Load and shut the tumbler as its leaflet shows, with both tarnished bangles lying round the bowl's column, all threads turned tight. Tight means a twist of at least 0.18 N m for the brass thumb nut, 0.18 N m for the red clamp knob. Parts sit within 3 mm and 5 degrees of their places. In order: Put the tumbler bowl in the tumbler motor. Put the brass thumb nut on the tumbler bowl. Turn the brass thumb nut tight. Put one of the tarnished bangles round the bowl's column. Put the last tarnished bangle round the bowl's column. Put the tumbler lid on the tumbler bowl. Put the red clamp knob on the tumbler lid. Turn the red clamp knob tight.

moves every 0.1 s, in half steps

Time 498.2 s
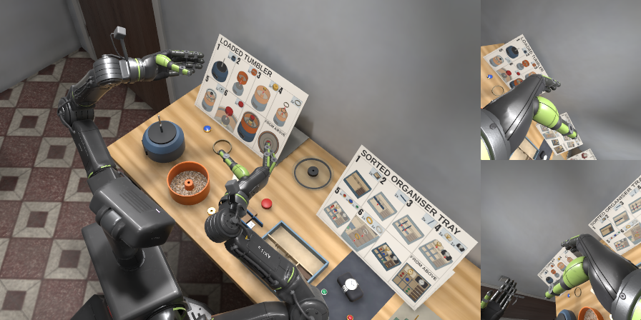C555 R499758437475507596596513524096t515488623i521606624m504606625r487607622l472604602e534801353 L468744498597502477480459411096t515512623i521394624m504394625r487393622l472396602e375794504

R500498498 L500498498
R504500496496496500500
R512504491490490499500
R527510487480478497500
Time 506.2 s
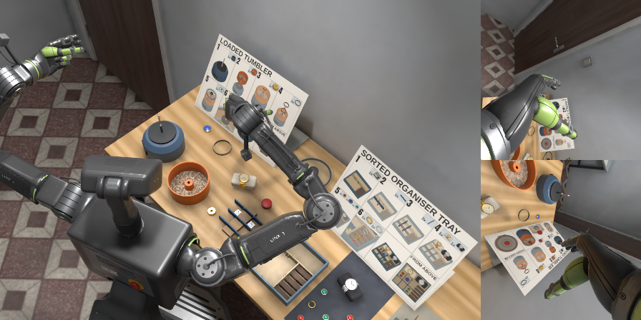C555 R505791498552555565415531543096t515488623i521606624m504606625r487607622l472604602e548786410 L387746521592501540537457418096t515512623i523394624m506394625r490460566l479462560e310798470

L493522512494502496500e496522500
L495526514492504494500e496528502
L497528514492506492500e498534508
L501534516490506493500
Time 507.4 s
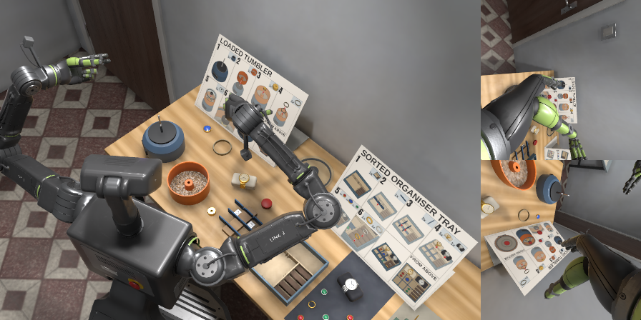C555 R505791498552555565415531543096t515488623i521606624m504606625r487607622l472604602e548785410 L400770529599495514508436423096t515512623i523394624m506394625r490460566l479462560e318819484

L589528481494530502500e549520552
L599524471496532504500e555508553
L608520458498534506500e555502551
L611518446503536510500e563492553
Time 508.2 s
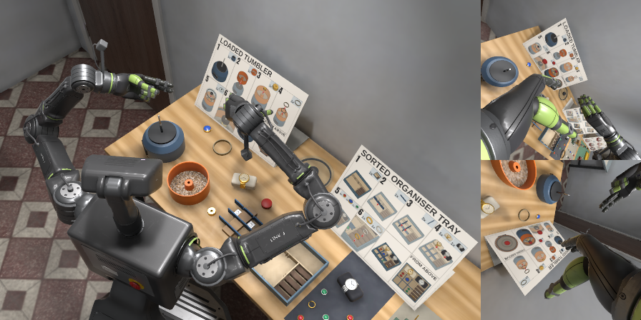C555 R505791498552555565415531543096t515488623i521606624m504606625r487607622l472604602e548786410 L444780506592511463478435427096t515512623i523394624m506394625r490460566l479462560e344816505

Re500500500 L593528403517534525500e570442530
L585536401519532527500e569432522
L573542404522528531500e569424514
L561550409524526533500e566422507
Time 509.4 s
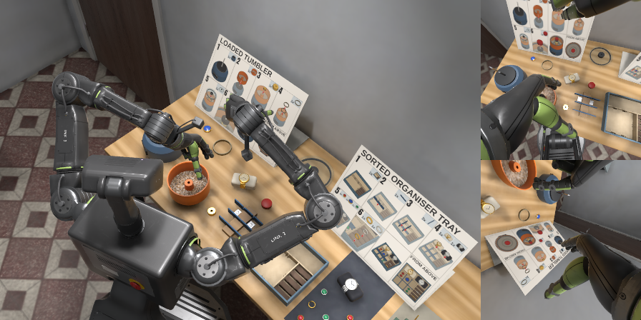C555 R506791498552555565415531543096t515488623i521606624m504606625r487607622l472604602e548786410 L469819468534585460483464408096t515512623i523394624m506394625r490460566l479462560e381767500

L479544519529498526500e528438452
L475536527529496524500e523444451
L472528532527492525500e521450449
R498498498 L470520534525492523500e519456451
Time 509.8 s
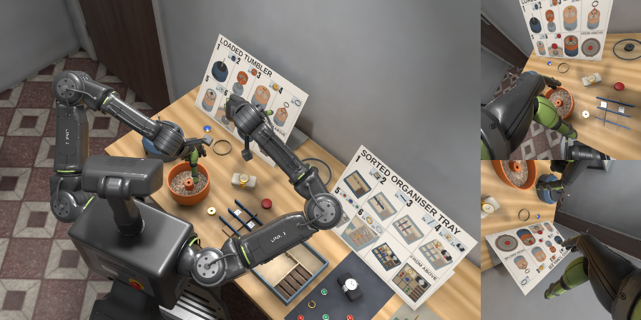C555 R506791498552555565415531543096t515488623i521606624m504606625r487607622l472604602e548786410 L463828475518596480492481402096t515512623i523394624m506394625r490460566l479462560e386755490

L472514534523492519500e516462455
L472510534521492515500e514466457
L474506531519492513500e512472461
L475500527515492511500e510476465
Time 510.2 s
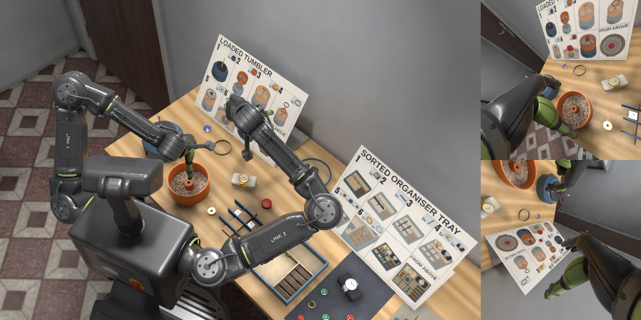C555 R506791498552555565415530543096t515488623i521606624m504606625r487607622l472604602e548785410 L457831483506600496500496400096t515512623i523394624m506394625r490460566l479462560e389748481

L479498523513492509500e509482472
L483496519510494507500e507486478
L487498513508496506500e505492484
L492498506e503494490
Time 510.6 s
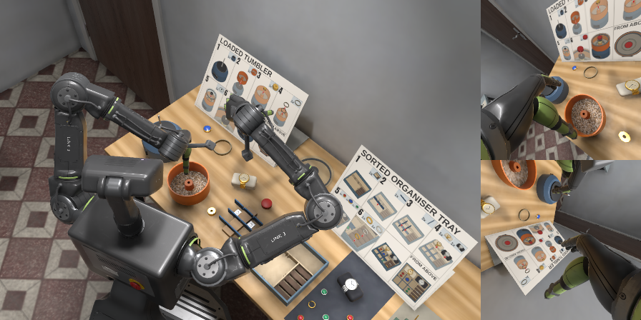C555 R506791498552555565415530543096t515488623i521606624m504606625r487607622l472604602e548786410 L454831488500600503504503400096t515512623i523394624m506394625r490460566l479462560e390745476

hold
hold
L496498498
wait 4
L496496498
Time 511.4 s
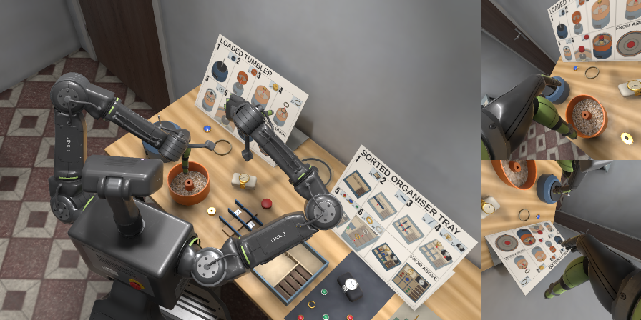C555 R506791498552555565415530543096t515488623i521606624m504606625r487607622l472604602e548785410 L453831488500600504504504400096t515512623i523394624m506394625r490460566l479462560e390744475

hold
hold
hold
L494512500t500491501i500512501m500509500e503512518
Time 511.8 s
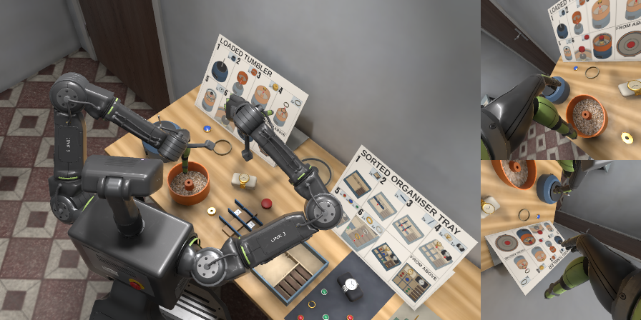C555 R506791498552555565415530543096t515488623i521606624m504606625r487607622l472604602e548785410 L453830488500600504504504400096t515512623i523395624m506394625r490460566l479462560e390744475

L490530501t500488501i500515501m500512500e510526538
L490556501t500486501i501513500m500512500e523542553
L494576500t500488500i501511500m500512500e537560564
L496590500t500487500i500512500m500512500e546580574
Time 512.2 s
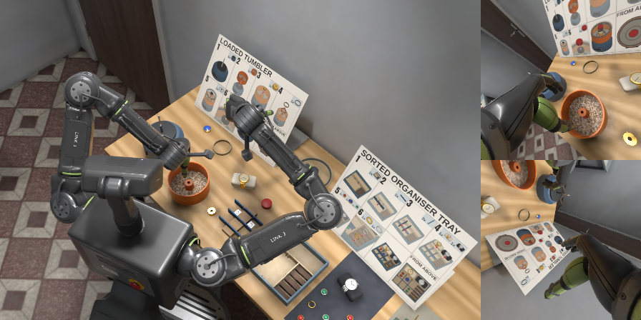C555 R506791498552555565415531543096t515488623i521606624m504606625r487607622l472604602e548785410 L452844488500600504504504400067t515495624i524414625m506411625r490460566l479462560e394753486

L496590500t500488500i500511500m500512500e544592572
L496572498502500500500t500496500i500505500m500506500e533584558
L498546498t500497500i500503500m500505500e520564539
L498520498t500497500i500501500m500504500e509532520
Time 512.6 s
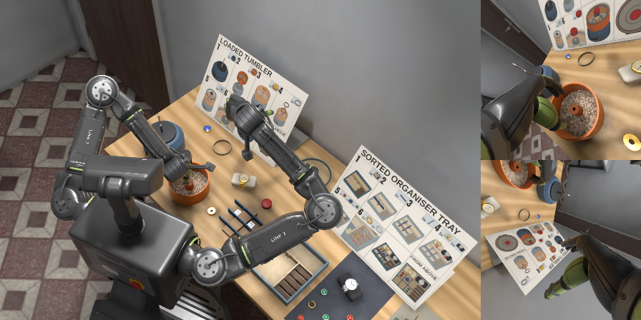C555 R506791498552555565415531543096t515488623i521606624m504606625r487607622l472604602e548786410 L452858488500600505504505400050t515487624i524422625m506420625r490460566l479462560e401770498

hold
Lt500494499i500503499m500503499r500500499l500499499
Lt500500499i500501500m501500500r500499500
L498500500t500501500i500499500
L498510500t500502501r500500501e503522512
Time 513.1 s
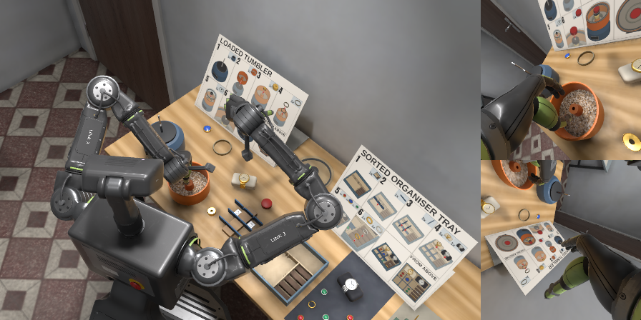C555 R506791498552555565415530543096t515488623i521606624m504606625r487607622l472604602e548785410 L451858488500600505504505400045t515484624i524424625m507423625r490460566l479461559e401771499

L498524498498498500500i500499500e507542522
L500538498e513548521
L500546498e515552521
L500542498e513554519
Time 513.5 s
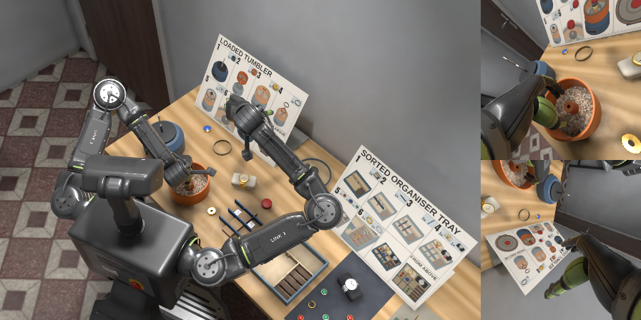C555 R506791498552555565415531543096t515488623i521606624m504606625r487607622l472604602e548786410 L452864488499600504505504400047t515484625i524423625m507423625r490460566l479461559e404781504

L498532498e509542514
L498524498
L498520498
L498512498
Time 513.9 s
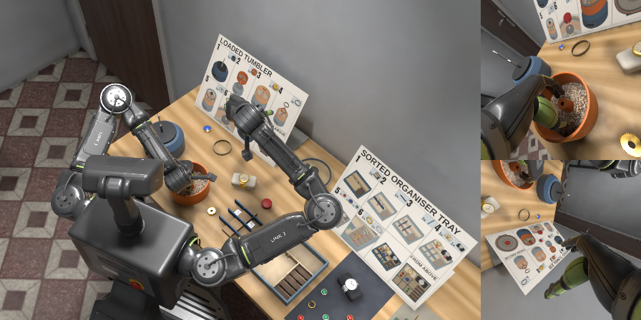C555 R506791498552555565415531543096t515488623i521606624m504606625r487607622l472604602e548786410 L452872488499600504505504400047t515484625i524423625m507423625r490460566l479461559e406787506

hold
hold
hold
Lt500487500i500512500m500512500
hold
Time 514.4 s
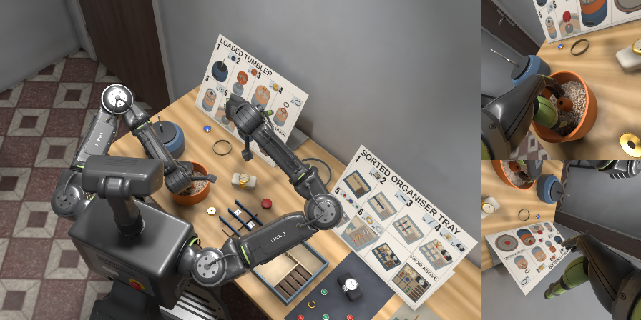C555 R506791498552555565415530543096t515488623i521606624m504606625r487607622l472604602e548786410 L452872488499600504505504400041t515482625i524425625m507425626r490460566l479461559e406788506

Lt500487500i500512500m499513500
Lt500497499i500501500m499502499
Lt501488496i499504498m499505497r500500498l500500499
Lt503475490i498510496m500511494r500500497l500500497
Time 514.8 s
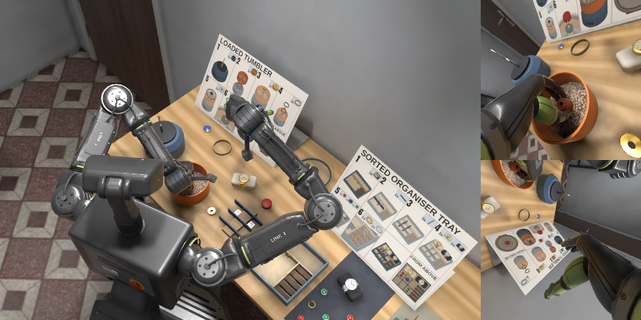C555 R506791498552555565415531543096t515488623i521606624m504606625r487607622l472604602e548786410 L452872488499600504505504400023t515472624i524434625m506433625r490460566l479461559e406788506

Lt503469486i498514495m500515493r500500497
Lt503471488r500500497l501500497
Lt503470487i498517495m499517493r500500497
Lr500500497l501499498
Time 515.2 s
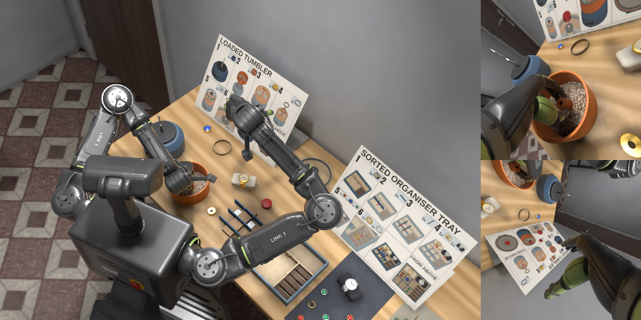C555 R506791498552555565415531543096t515488623i521606624m504606625r487607622l472604602e548786410 L452873488499600504505504400020t516469623i524435625m507434625r490460562l479461555e406788506

Li497516495r500500497l500500498
Lr500500497l500500498
hold
L498494500t502469487r500499498l500499498
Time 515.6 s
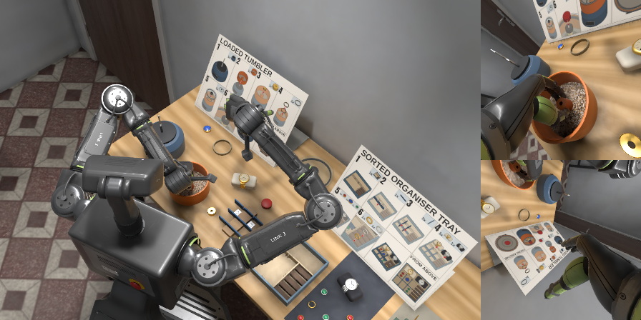C555 R506791498552555565415530543096t515488623i521606624m504606625r487607622l472604602e548786410 L452872488499600504505504400020t516470624i523435625m506434625r491460559l479460553e406788506

L498492500
L498482500
L498470498r499499499l500499499
L498452500
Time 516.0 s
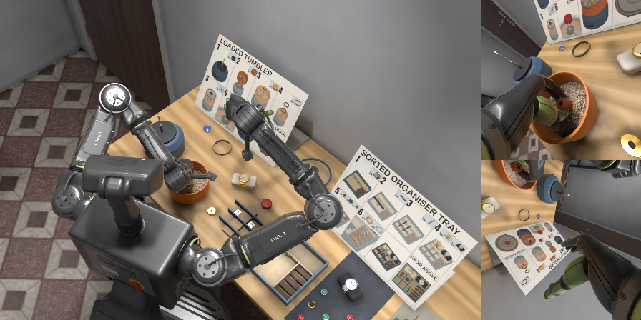C555 R506791498552555565415531543096t515488623i521606624m504606625r487607622l472604602e548786410 L452869488500600504505504400020t515470624i523435625m506434625r490459557l478459551e405786505

L496430500
L494410504r500498499
L492398506e451440485
L491396513e445442483
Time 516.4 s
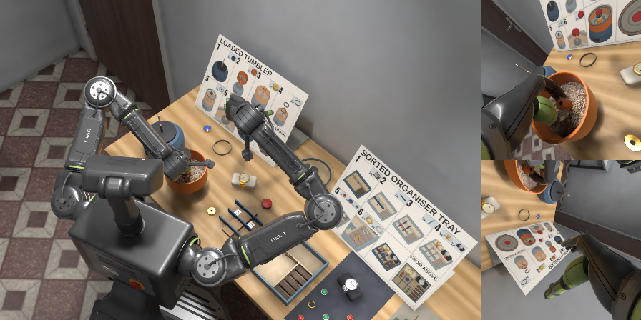C555 R506791498552555565415530543096t515488623i521606624m504606625r487607622l472604602e548785410 L451855489499600504505504400020t515470624i523435625m506434625r490458556l478458551e396776503

L487396519e439452483
L482400531e429464488
L472408546e423476490
L463424560
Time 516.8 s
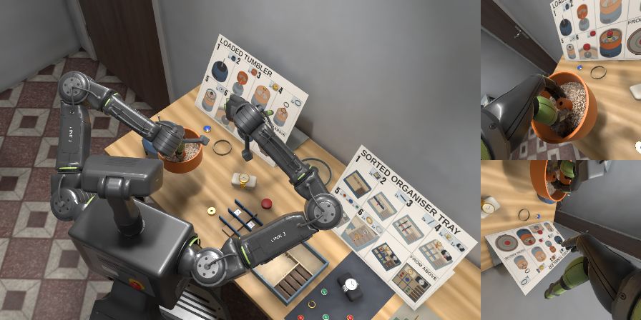C555 R506791498552555565415530543096t515488623i521606624m504606625r487607622l472604602e548785410 L448831495499600504505504400020t515470624i523435625m506434625r490457556l478458551e382767500

L456440574
L450450583502500500500
L448452585
L450456583
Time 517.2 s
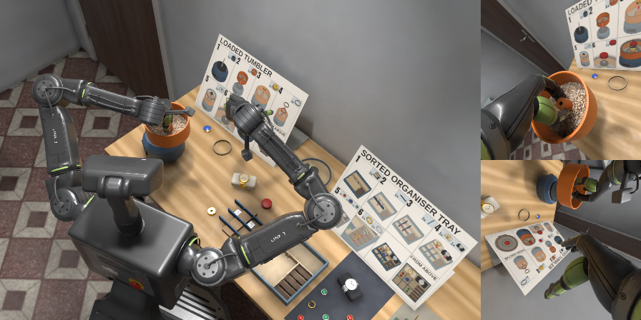C555 R506791498552555565415531542096t515488623i521606624m504606625r487607622l472604602e548786410 L438820513500600503505503400020t515470624i523435625m506434625r490457556l478458551e364770500

L452458583e444516493
L456476576502498500500e454516494
L461504564e462524500
L472528544e476528505
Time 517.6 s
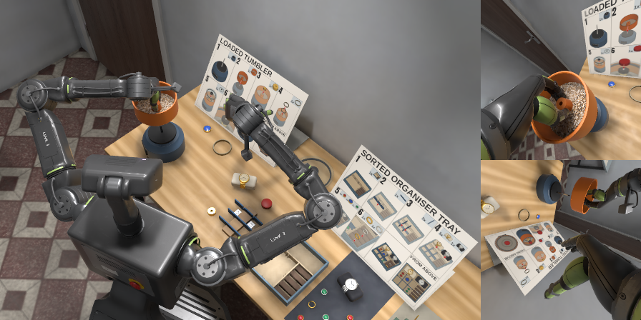C555 R506791498552555565415531543096t515488623i521606624m504606625r487607622l472604602e548785410 L428816529500600503505503400020t515470624i523435625m506434625r490457556l478458551e353775500

L487534521e488522507
L496526504t502470487e496512504
hold
hold
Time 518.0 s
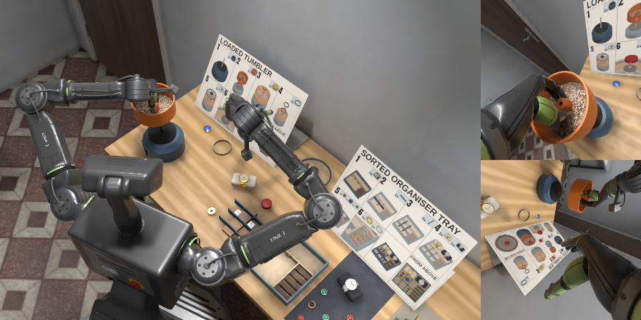C555 R506791498552555565415531543096t515488623i521606624m504606625r487607622l472604602e548786410 L427822532500600504505504400020t514470624i523435625m506434625r490457556l478458551e351778500

hold
hold
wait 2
L502498498
hold
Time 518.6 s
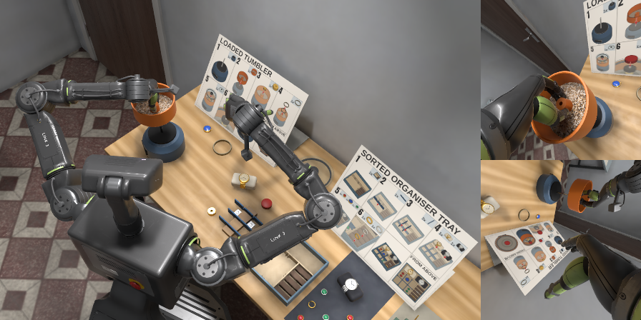C555 R506791498552555565415531543096t515488623i521606624m504606625r487607622l472604602e548785410 L427822532500600504505504400020t514470624i523435625m506434625r490457556l478458551e351778500

hold
hold
L504502496
L510508493502500498500
L510516493
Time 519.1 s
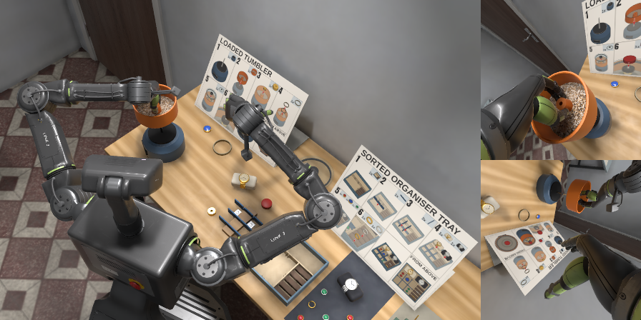C555 R506791498552555565415531543096t515488623i521606624m504606625r487607622l472604602e548786410 L428824532501600505505504400020t514470624i523435625m506434625r490457556l478458551e352778501

L506520496502500498500
L502522498
L500522498
L498518498
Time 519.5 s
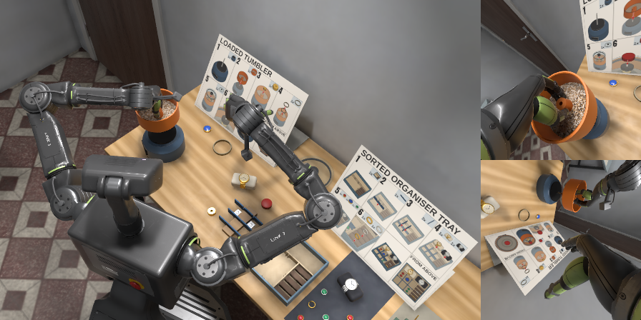C555 R506791498552555565415531543096t515488623i521606624m504606625r487607622l472604602e548786410 L429829531501600505505505400020t514470624i523435625m506434625r490457556l478458551e352780502

L498514498
hold
L500500498
hold
hold
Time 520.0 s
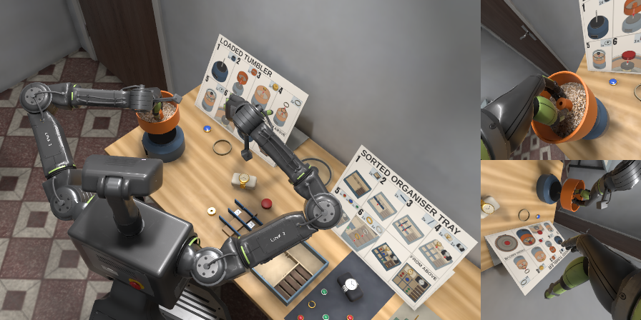C555 R506791498552555565415531543096t515488623i521606624m504606625r487607622l472604602e548786410 L429831532501600505505505400020t514470624i523435625m506434625r490457556l478458551e352782503

L500512498
L500530498
L498546498e502512506
L498554498
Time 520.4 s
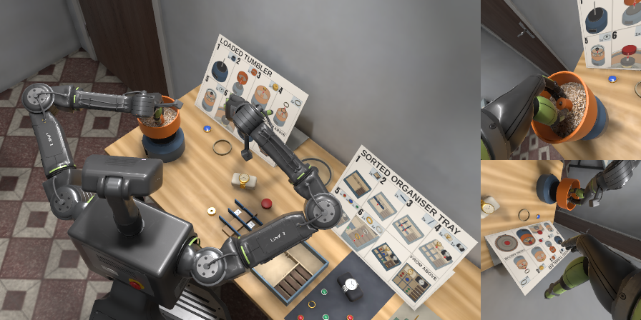C555 R506791498552555565415531543096t515488623i521606624m504606625r487607622l472604602e548785410 L428839532501600505505505400020t514470624i523435625m506434625r490457556l478458551e352784504

L500554498
L500550498
L500536498
L500522498
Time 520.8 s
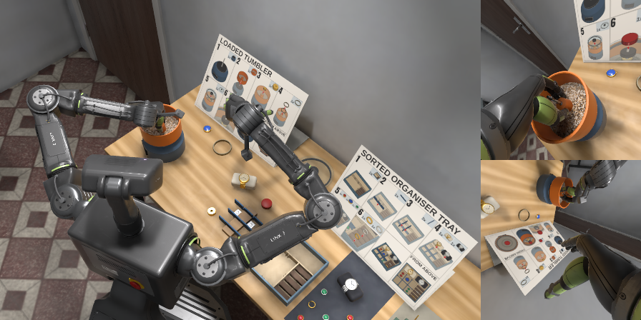C555 R506791498552555565415531542096t515488623i521606624m504606625r487607622l472604602e548785410 L429849532501600505505505400020t514470624i523435625m506434625r490457556l478458551e353788506

L500508496
L500500496t501477492i499512496m500513495
Lt500492498i500504499m500505499
Lt500501500i500499500m500499500
L500500498t500503500i499497500m500497500
Lt500505500i499495500m500495500
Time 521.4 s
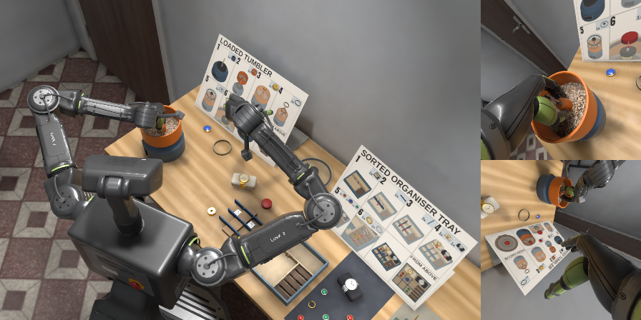C555 R506791498552555565415531543096t515488623i521606624m504606625r487607622l472604602e548785410 L429850532502600505505505400024t514472624i524433625m506432625r490457556l478458551e354789506

Lt500512500i500490500m500490500r500502504l500501504
Lt501510500m500493500r500501503l500501503
Lt501506500i500496500m500497500r500502507l501502506
Lm500501500l500501503
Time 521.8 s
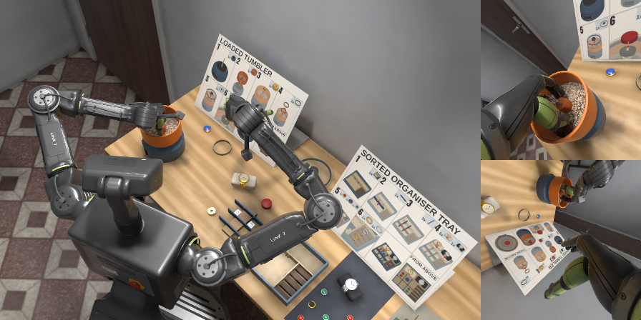C555 R506791498552555565415531543096t515488623i521606624m504606625r487607622l472604602e548785410 L429850532501600505505505400043t515482624i523424625m506423625r490459560l478460555e354789506

Li500501500r500500504l500500503
Lr500500502l500500502
Lr500500502
hold
L500494498l501500501
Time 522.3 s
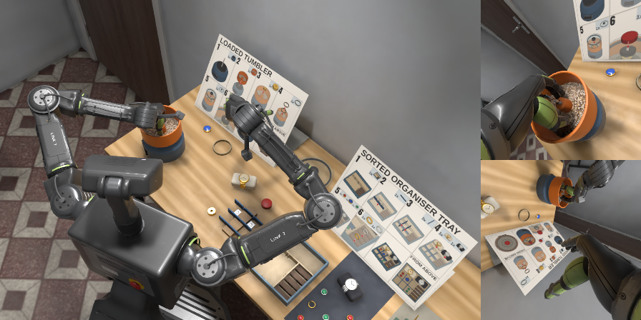C555 R506791498552555565415531543096t515488623i521606624m504606625r487607622l472604602e548785410 L429850532501600505505505400043t515482624i523425625m506425625r490459565l478461559e354789506

L500480498r500500501
L500462498
L498432498e495470486
L500408496e495460482
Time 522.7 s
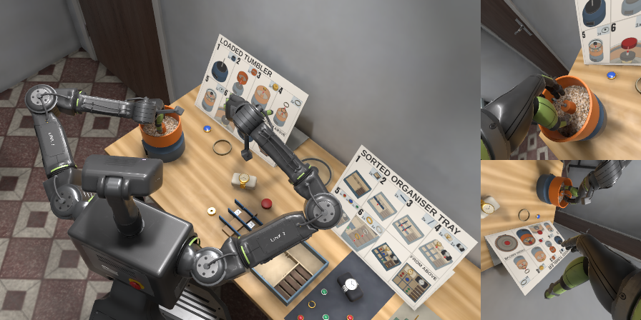C555 R506791498552555565415531543096t515488623i521606624m504606625r487607622l472604602e548786410 L428842532502600505505505400043t515482624i523425625m506425625r490459566l479461559e353786504

L505398490500502500500t500495500i500502500m500503499r500500499e499458482
L511404479500506500500t500500501i500499500m500501500r500501500e505460484
L528436454500508500500t500495500i500502500m500503500r500500499
L542474430500510502500t500501500i501500500m500499500r500500501
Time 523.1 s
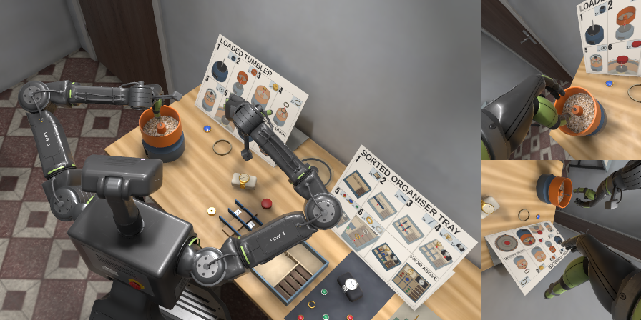C555 R505791498552555565415531543096t515488623i521606624m504606625r487607622l472604602e548785410 L431824527502600505502505400039t515480624i523425625m506426625r490460566l479461559e354777501

L552512417500512502500m500499500
L554534413500512500500
L552544413498514500500e565486509
L550546415498516500500i499500500e572488506
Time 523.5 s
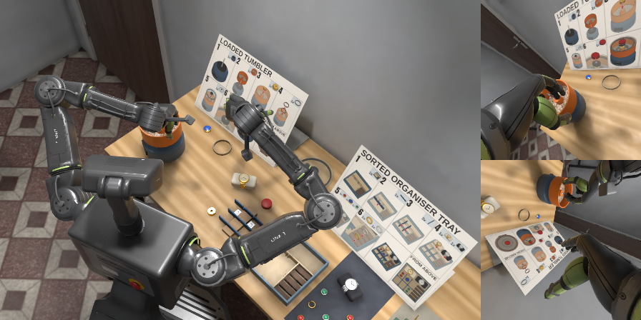C555 R506791498552555565415531543096t515488623i521606624m504606625r487607622l472604602e548785410 L443830509501600505493505400040t515481624i524426625m506426625r490460567l479461559e367773503

L550548415498516500500e578494506
L552550415498518500500e586500503
L552548415500518500500
L550546415500516500500
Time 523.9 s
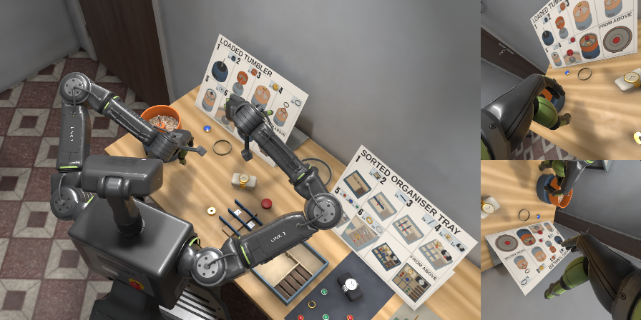C555 R506791498552555565415531543096t515488623i521606624m504606625r487607622l472604602e548785410 L454840492501600505480505402040t515481624i523426625m506426625r490460567l479461559e386773503

L550548415498516500500
L548550417498516500500
L546556419500514500500e603520475
L544560426500512500500e600526469
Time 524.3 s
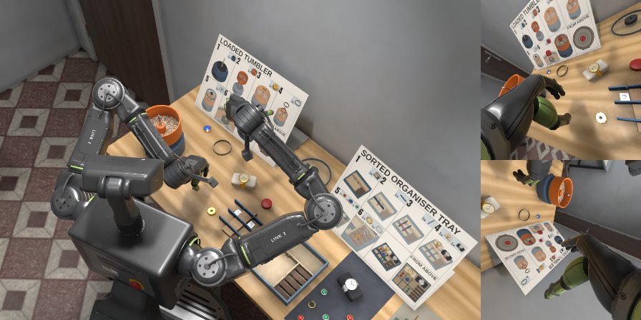C555 R506791498552555565415531543096t515488623i521606624m504606625r487607622l472604602e548785410 L464852474501600505469505405040t515481624i523426625m506426625r490460567l479461559e408776500

L537570434498512500500e589556481
L527574448498510500500e570592498
L515562471500506498500e543596510
L503544488500504498500e519574511
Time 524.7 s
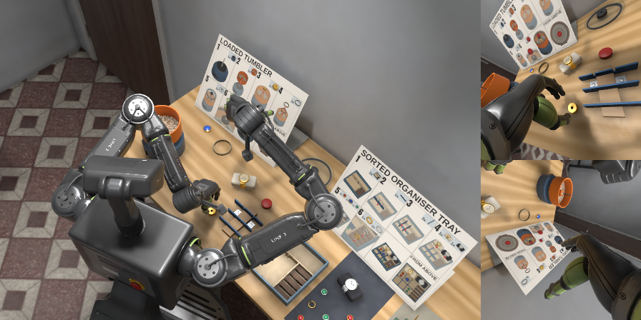C555 R506791498552555565415530543096t515488623i521606624m504606625r487607622l472604602e548785410 L471867463501600504463504407040t515481624i523426625m506426625r490460567l479461559e424792498

L498522498e503538510
hold
hold
hold
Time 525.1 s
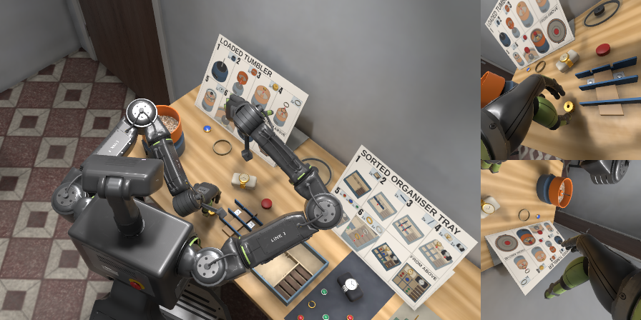C555 R506791498552555565415531543096t515488623i521606624m504606625r487607622l472604602e548785410 L471870463501600504462504408040t515481624i523426625m506426625r490460567l479461559e424797499

hold
hold
hold
L496498500
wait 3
